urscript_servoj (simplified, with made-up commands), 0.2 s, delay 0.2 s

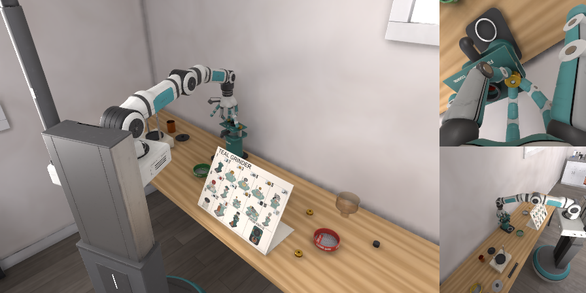R joints 6 77 32 0 71 17, 805 -83 224, 0 0 -100, 91 -40 0, 20, tips 0 -17 145, 104 -34 137, 10 15 145, -10 15 145, -104 -34 137. Torso joints 863. Base. Camera -662 -685 983, 78 35 -51, 39 -92 -4
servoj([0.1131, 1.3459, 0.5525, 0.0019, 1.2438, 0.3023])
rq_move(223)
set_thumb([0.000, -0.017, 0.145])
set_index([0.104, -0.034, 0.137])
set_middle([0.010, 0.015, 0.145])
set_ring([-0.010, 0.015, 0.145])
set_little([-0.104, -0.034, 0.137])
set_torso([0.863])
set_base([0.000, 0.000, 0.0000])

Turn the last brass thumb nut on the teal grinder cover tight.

servoj([0.1129, 1.3565, 0.5365, 0.0011, 1.2516, 0.6365])
rq_move(247)
set_thumb([0.000, 0.011, 0.124])
set_index([0.096, -0.031, 0.142])
set_middle([-0.006, -0.008, 0.127])
set_ring([0.005, -0.008, 0.126])
set_little([-0.096, -0.031, 0.142])
